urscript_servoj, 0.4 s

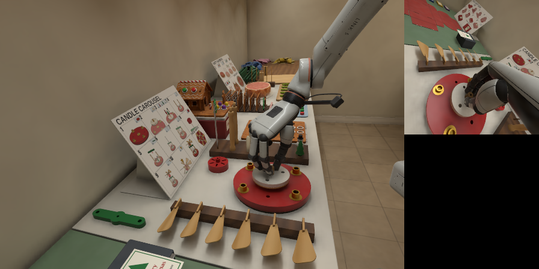R joints 49 15 131 56 47 -138, 447 -224 82, 4 2 -100, 94 35 4, 9, tips 21 50 176, 34 80 178, 8 80 177, -14 61 79, -31 59 72. Torso joints 536. Base. Camera 624 395 485, 3 -91 -41, -100 1 -10
servoj([0.8507, 0.2700, 2.2826, 0.9714, 0.8123, -2.4007])
rq_move(239)
set_thumb([0.021, 0.050, 0.176])
set_index([0.034, 0.080, 0.178])
set_middle([0.008, 0.080, 0.177])
set_ring([-0.014, 0.061, 0.079])
set_little([-0.031, 0.059, 0.072])
set_torso([0.536])
set_base([0.000, 0.000, 0.0000])

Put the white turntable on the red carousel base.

servoj([0.8511, 0.2723, 2.2851, 0.9786, 0.8105, -2.4083])
rq_move(255)
set_thumb([0.023, 0.058, 0.174])
set_index([0.033, 0.074, 0.176])
set_middle([0.009, 0.077, 0.176])
set_ring([-0.015, 0.061, 0.079])
